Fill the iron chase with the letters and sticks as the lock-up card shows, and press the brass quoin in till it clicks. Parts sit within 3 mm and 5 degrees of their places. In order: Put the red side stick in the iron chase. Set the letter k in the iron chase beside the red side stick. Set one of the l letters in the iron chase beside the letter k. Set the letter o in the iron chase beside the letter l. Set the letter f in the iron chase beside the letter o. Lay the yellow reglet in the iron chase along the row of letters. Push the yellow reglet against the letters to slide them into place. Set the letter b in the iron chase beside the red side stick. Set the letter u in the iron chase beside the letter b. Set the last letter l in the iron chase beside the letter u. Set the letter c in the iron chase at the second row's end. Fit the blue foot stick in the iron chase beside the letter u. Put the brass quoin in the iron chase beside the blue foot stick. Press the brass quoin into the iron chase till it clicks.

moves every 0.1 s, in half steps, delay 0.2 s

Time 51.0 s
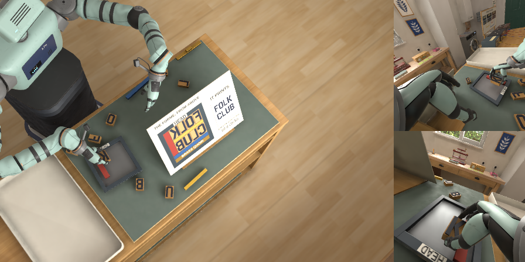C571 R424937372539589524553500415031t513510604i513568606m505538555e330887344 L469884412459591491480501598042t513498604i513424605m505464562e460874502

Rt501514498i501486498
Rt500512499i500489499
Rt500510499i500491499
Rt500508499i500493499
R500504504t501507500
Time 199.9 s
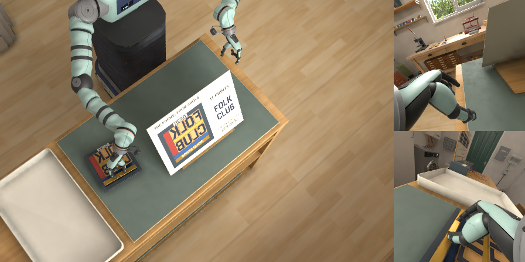C571 R441938354522591465417499445016t514520605i513560606m505537554e403903440 L559917480478591464415500552041t512497604i512423605m505464562e566902577

R501498503498496499500
R503500503496490499500t501509498
R500502504t501512497i501489497
R499504504t501514497i501487497
R498502506
R497498507501500498500t501515496i502486497
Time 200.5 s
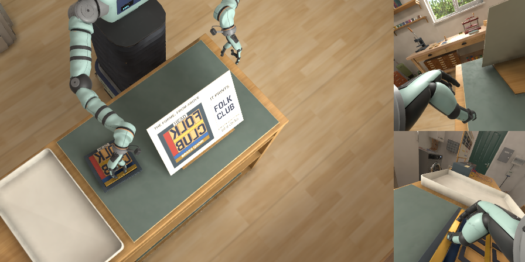C571 R442939353524590464419499441016t514520605i513559605m505537553e401904440 L559917480478591464415500552041t512497604i512423605m505464562e566902577

R496496505502500494500t501514497m500501499
R495496502504500491500t501511497i502488497
R493496502505500493500t501509498i502490498
R492496499t500507498i501492498
R496498500497500501500t500507499i501494499m500499501
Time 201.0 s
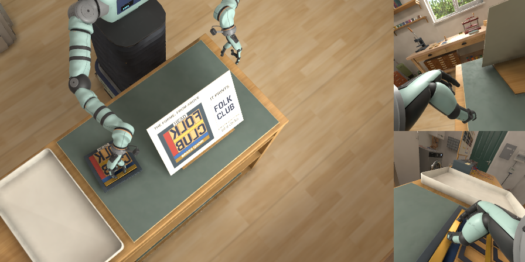C571 R441940354528590466419503441016t514520605i512560606m505538553e399904441 L559917480478591464415500552041t512497604i512423605m505464562e566902577

R499502504496500505500i501493499
R500504504495500507500t501514497i502490498
R502506505496500505500t501517496i502488497
Rt501513497i501490498
R499496504499500502500t501510498i501492498
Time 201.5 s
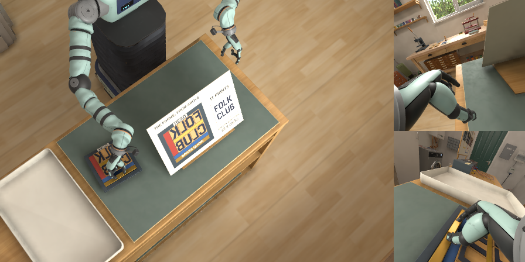C571 R441942353526590465419501441017t514518605i513559605m505537553e400905441 L559917480478591464415500552041t512497604i512423605m505464562e566902577

R499494504t500508498i500494498
Rt500506499i501495499
R499496504t500505499i501496499m500500502
R499508504t500510498i501492499
R499520504t501515496i502486497
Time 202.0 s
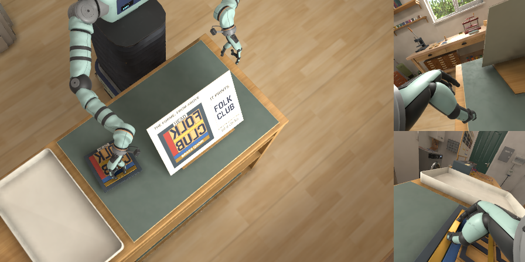C571 R441943353525590464419499441017t514519605i512560605m505537553e400905441 L559917480478591464415500552041t512497604i512423605m505464562e566902577

R499522504t501519494i502483495m500500499
R499528502i502481495
R500530500t499520494i502478493
R499530497t499525491i503473490
Rt499528490i503471489m500501499
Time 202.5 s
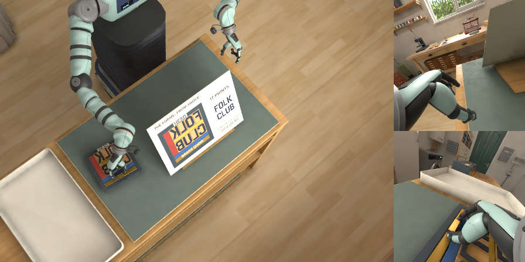C571 R441944354525590463419498441015t516521604i514560605m505537554e401906441 L559917481478590463415500552041t512497604i512423605m505464562e566902577

Rt499528490
Rt499529489i502470488
Rt499528489i502471488
R501526496t498525491i501474490
R499516497t499523493i502476492
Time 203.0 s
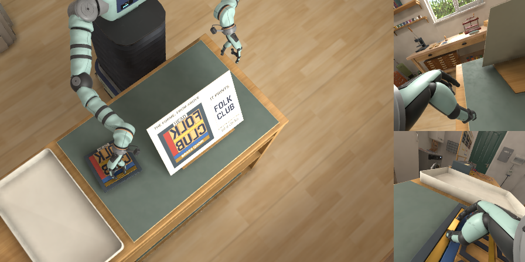C571 R441944354525590463419498441015t518521604i515559605m505538553e401906441 L559917481478590464415500552041t512497604i512423605m505464562e566902577

R498504499t499519494i503479494
R497496501t499515496i503483496
R497490501t498511497i501487497
R497488501t499509498i501490498
R499488504t500507499i501493499
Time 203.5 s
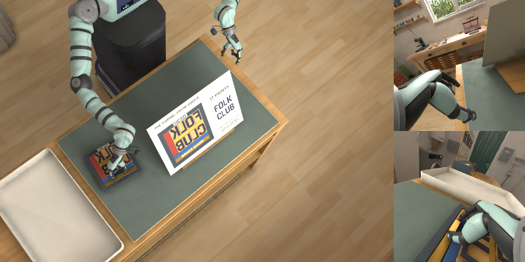C571 R441944354524590464419498441016t515520604i513559605m505538553e401906441 L559917480478591464415500552041t512497604i512423605m505464562e566902577

Ri501494499
Rt502511498i502492498
Rt502510498i501492498
Rt502508498i501493498
Rt502510498
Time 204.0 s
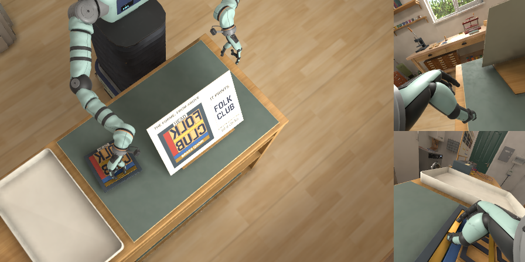C571 R441943353525590464419499441016t514519605i512558605m505538553e400906441 L559917480478591464415500552041t512497604i512423605m505464562e566902577

Rt502512497i501490498
Rt502517496i502485497
Rt503521494i503481495
R499494504t502516496i502486496
Rt501505499i501496499
Rt500499500i500501500
Rt500498500i500502500
Rt500498500i500502500
Rt500498500i500503500
Rt500495500i500505500m500500501
Rt499493500i500507500m500499504
Rm500500505
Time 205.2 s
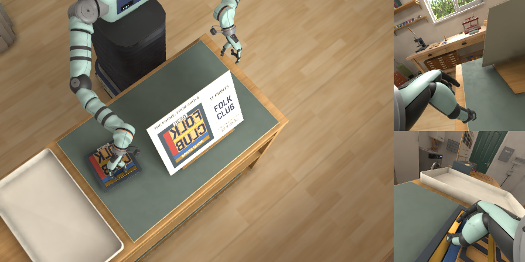C571 R441942353525590464419499441021t513516605i512561605m505538553e401906441 L559917480478591464415500552041t512497604i512423605m505464562e566902577

Rm500500505
Rt500499500m500500505
Rm500499504
R499492504m500499503
R499472504m500499502
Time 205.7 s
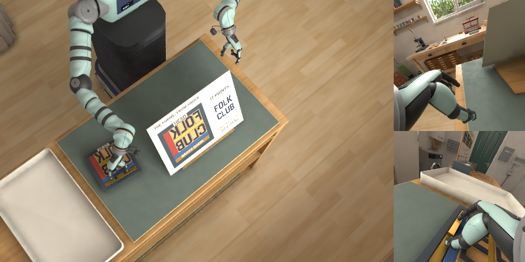C571 R441943353525590464419499441030t513510605i512568605m505538559e401906441 L559917480478591464415500552041t512497604i512423605m505464562e566902577

R499450504e500476494
R498438510
R495434518
R491432535
R486432553
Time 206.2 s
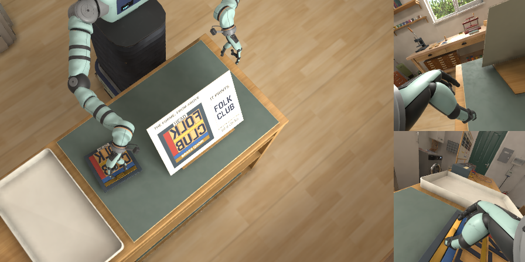C571 R441934354525590464419499441030t513510605i512568605m505536562e399902440 L559917480478591464415500552041t512497604i512423605m505464562e566902577

R484438558
R486444554
R489454545e478486500
R492466533
R495480518
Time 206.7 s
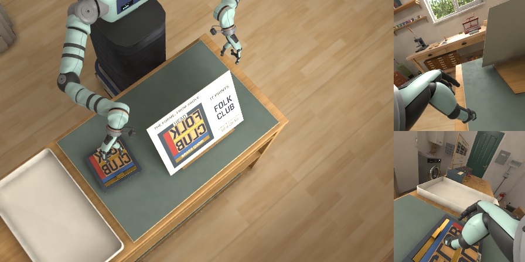C571 R438917366525590464419499441030t513510605i512568605m505536562e389900440 L559917480478591464415500552041t512497604i512423605m505464562e566902577

hold
hold
hold
hold
hold
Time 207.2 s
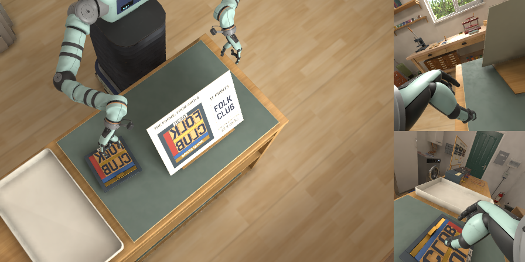C571 R436913370525590464419499441030t513510605i512568605m505536562e386898441 L559917480478591464415500552041t512497604i512423605m505464562e566902577

hold
hold
hold
hold
hold
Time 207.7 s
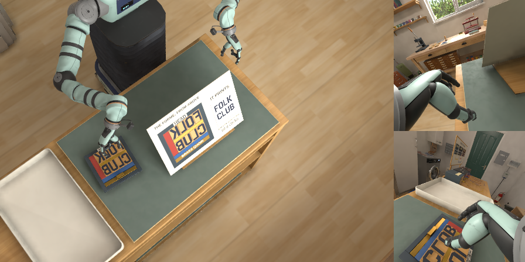C571 R436913370525590464419499441030t513510605i512568605m505536562e386898441 L559917480478591464415500552041t512497604i512423605m505464562e566902577

hold
